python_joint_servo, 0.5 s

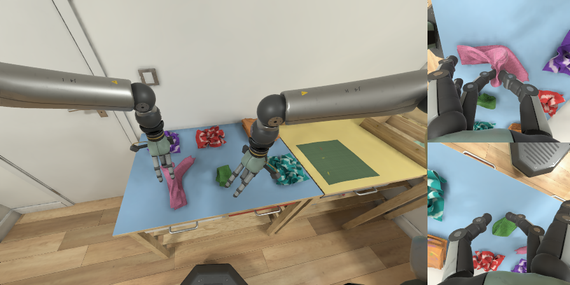R joints 117 34 -117 121 -70 14 48, 451 -155 925, 0 0 -100, -59 81 0, 24, tips 0 -22 145, 23 102 129, 0 20 147, -23 102 129. L joints 122 31 -128 106 -64 21 -6, 528 193 931, 0 0 -100, 97 25 0, 0, tips 0 8 146, 23 -78 145, 0 -8 149, -23 -77 145. Torso joints 682. Base. Camera 138 -2 1413, 73 -2 -69, -3 -100 0
right.servo_j([2.045, 0.594, -2.035, 2.106, -1.218, 0.237, 0.834])
right.gripper.move(0.024)
right.move_thumb(0.000, -0.022, 0.145)
right.move_index(0.023, 0.102, 0.129)
right.move_middle(0.000, 0.020, 0.147)
right.move_ring(-0.023, 0.102, 0.129)
left.servo_j([2.126, 0.547, -2.228, 1.842, -1.115, 0.358, -0.099])
left.gripper.move(0.000)
left.move_thumb(0.000, 0.008, 0.146)
left.move_index(0.023, -0.078, 0.145)
left.move_middle(0.000, -0.008, 0.149)
left.move_ring(-0.023, -0.077, 0.145)
torso.move(0.682)
base.move(0.000, 0.000, 0.000)

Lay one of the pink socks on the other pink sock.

right.servo_j([2.043, 0.594, -2.036, 2.106, -1.217, 0.236, 0.834])
right.move_index(0.023, 0.103, 0.129)
right.move_middle(0.000, 0.021, 0.146)
right.move_ring(-0.023, 0.103, 0.129)
left.servo_j([2.078, 0.553, -2.188, 1.802, -1.151, 0.339, -0.160])
left.move_thumb(0.000, -0.025, 0.124)
left.move_middle(0.000, 0.041, 0.109)
